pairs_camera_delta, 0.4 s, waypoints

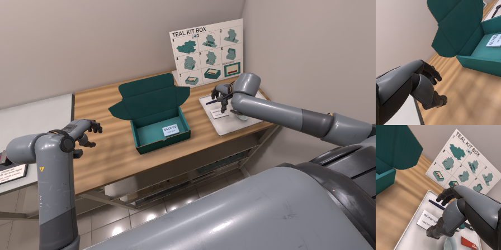R 146 -103 719, -1 55 84, -30 -80 52, 72, tips 17 3 124, 28 91 125, 6 91 125, -13 40 66. L -369 48 608, 0 42 91, -8 91 -42, 40, tips 17 -19 123, 26 -75 125, 6 -75 124, -15 -75 121. Base. Camera 1497, 0 -55 -84

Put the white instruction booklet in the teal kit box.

R: position x=+24 y=+10 z=+45 rotation rx=+0.2 ry=+0.2 rz=+0.0 grip=+1 thumb thumb_x=+0 thumb_y=+0 thumb_z=+0 index index_x=+0 index_y=+0 index_z=+0 middle middle_x=+0 middle_y=+0 middle_z=+0 ring ring_x=+0 ring_y=+0 ring_z=+0 | L: position x=+0 y=+0 z=+0 grip=+1 thumb thumb_x=+0 thumb_y=-1 thumb_z=+0 index index_x=+0 index_y=+0 index_z=+0 middle middle_x=+0 middle_y=+0 middle_z=+0 ring ring_x=+0 ring_y=+0 ring_z=+0 | base forward=+0 left=+0 turn_left=+0.0
